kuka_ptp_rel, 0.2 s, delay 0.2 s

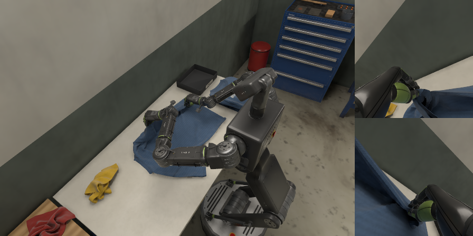R joints 62 50 -96 100 -15 -52 104, 593 -227 55, 53 0 -85, 85 -1 53, 0, tips 15 38 126, 22 51 126, 4 51 126, -13 47 122, -27 49 110. L joints 70 26 -78 92 15 -85 83, 630 121 162, 33 11 -94, -89 -29 -35, 0, tips 15 -40 125, 22 -53 126, 4 -51 126, -13 -47 122, -27 -48 109. Torso joints 436. Base. Camera -187 815 1294, 44 -53 -73, -80 -60 -6

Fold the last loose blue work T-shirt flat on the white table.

R: PTP_REL {A1 -0.34, A2 0.16, A3 0.03, A4 0.14, A5 -0.41, A6 -0.05, A7 0.24}
L: PTP_REL {A1 -1.21, A2 0.05, A3 -0.40, A4 -0.39, A5 -1.08, A6 1.22, A7 0.45}
